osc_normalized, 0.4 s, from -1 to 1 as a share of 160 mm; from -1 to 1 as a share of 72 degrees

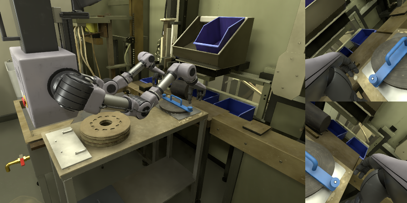R 723 -165 123, 1 0 -100, 100 2 1, 62, tips 15 8 124, 24 85 125, 5 85 125, -11 40 66, -27 38 59. L 725 164 123, 1 0 -100, -97 26 -1, 63, tips 15 -8 124, 24 -85 125, 5 -86 125, -11 -40 66, -27 -38 60. Base. Camera -131 -846 578, 57 72 -41, 79 -61 2

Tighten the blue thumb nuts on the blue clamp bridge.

[-0.042, -0.136, 0.159, -0.001, -0.002, 0.100, -0.29, 0.000, 0.000, 0.000, 0.000, 0.000, 0.000, 0.000, 0.000, 0.000, 0.000, 0.000, 0.000, 0.000, 0.000, 0.000, -0.061, 0.137, 0.156, -0.001, 0.000, 0.057, -0.31, 0.000, 0.000, 0.000, 0.000, 0.000, 0.000, 0.000, 0.000, 0.000, 0.000, 0.000, 0.000, 0.000, 0.000, 0.000, 0.000, 0.000, 0.000]
